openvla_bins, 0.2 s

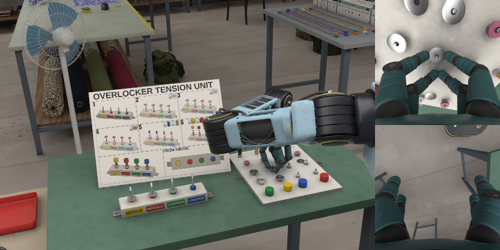R 855 -81 1221, 5 91 42, -100 4 5, 112, tips 19 -66 131, 19 66 131, -19 66 131, -19 -66 131. L 279 126 1452, 6 90 43, -55 -33 77, 21, tips 19 18 131, 19 -20 131, -19 -5 131, -19 7 131. Base. Camera 770, -5 -90 -42

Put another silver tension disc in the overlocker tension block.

128 128 128 128 128 128 255 128 128 128 128 128 128 128 128 128 128 128 128 128 125 126 128 128 128 14 128 128 128 128 129 128 128 128 128 128 128 128 128 128 128
